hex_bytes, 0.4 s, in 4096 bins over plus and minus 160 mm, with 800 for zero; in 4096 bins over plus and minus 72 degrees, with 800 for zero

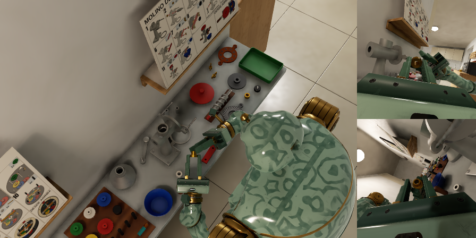R -30 1364 608, -80 -16 -58, -45 79 41, 33. L -37 1374 580, 5 -44 90, 100 -2 -7, 27. Base. Camera 2315, -6 88 47, 100 7 0

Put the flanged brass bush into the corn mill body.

81F8035BB7CF7A578CB439A281083375D7927E6FFF800800800
